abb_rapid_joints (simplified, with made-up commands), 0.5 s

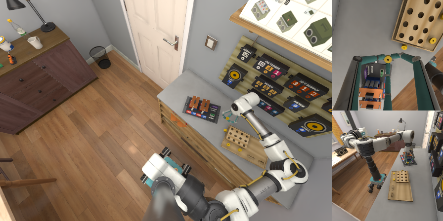R joints 89 32 -93 96 87 -86 -111, 620 -108 93, 0 0 -100, -100 9 0, 18, tips 0 -14 199, 14 9 199, -14 9 199. Torso joints 362. Base. Camera 51 30 1044, 31 26 -92, 63 -77 -1
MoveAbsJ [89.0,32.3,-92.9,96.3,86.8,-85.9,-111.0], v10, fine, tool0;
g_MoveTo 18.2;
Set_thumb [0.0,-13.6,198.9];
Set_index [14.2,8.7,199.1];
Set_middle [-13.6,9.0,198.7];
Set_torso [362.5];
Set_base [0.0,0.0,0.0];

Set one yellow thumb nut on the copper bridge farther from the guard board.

MoveAbsJ [91.7,20.0,-91.4,97.5,88.6,-88.8,-132.4], v300, fine, tool0;
g_MoveTo 3.3;
Set_thumb [0.0,-3.2,195.2];
Set_index [0.2,0.1,193.7];
Set_middle [-1.6,0.0,194.7];
Set_base [-0.1,-0.1,0.0];
